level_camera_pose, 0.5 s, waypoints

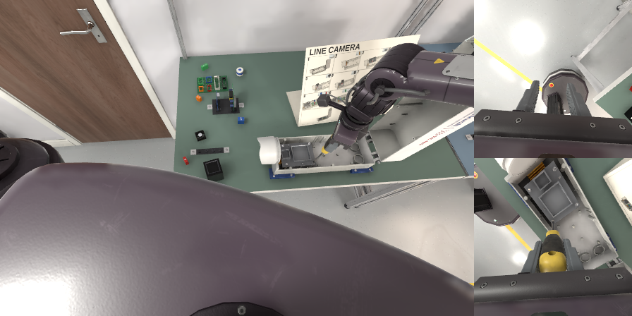R 291 554 295, 0 100 0, 45 0 89, 31. L -485 546 175, 0 100 -1, 76 0 64, 44. Base. Head 20 66. Camera 1600, 0 91 41, 100 0 0
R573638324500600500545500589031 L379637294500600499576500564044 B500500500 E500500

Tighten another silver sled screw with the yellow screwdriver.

R572639323500600500600500499000 L379636294500600500576500564044
